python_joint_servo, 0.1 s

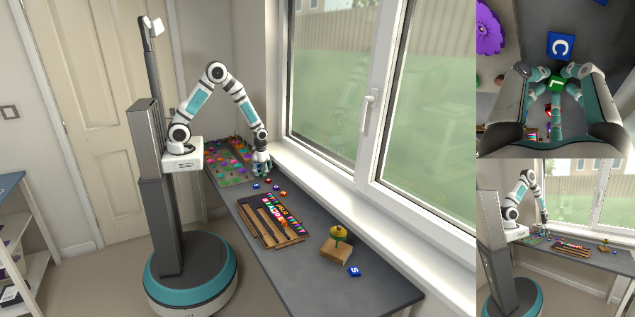R joints -6 32 122 0 27 40, 495 43 19, 0 0 -100, 83 -56 0, 39, tips 0 -28 146, 26 -9 146, 16 22 146, -16 22 146, -26 -9 147. Torso joints 647. Base. Camera 253 -1343 776, 7 90 -42, 99 -10 -6
arm.servo_j([-0.097, 0.552, 2.122, -0.001, 0.466, 0.695])
arm.gripper.move(0.039)
arm.move_thumb(0.000, -0.028, 0.146)
arm.move_index(0.026, -0.009, 0.146)
arm.move_middle(0.016, 0.022, 0.146)
arm.move_ring(-0.016, 0.022, 0.146)
arm.move_little(-0.026, -0.009, 0.147)
torso.move(0.647)
base.move(0.000, 0.000, 0.000)

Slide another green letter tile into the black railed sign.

arm.servo_j([-0.095, 0.554, 2.122, -0.001, 0.464, 0.692])
arm.gripper.move(0.030)
arm.move_thumb(0.000, -0.023, 0.146)
arm.move_index(0.022, -0.007, 0.146)
arm.move_middle(0.013, 0.018, 0.146)
arm.move_ring(-0.014, 0.020, 0.146)
arm.move_little(-0.021, -0.007, 0.147)
